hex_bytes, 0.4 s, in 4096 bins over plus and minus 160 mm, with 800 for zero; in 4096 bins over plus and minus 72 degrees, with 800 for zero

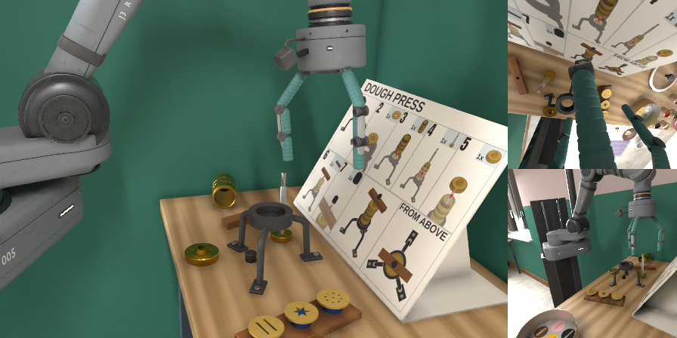R 128 249 734, 8 99 -12, 98 -10 -18, 128. Base. Camera 438, 0 34 94, 100 -1 0

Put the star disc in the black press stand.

7577EB8257D58097F7180800800800
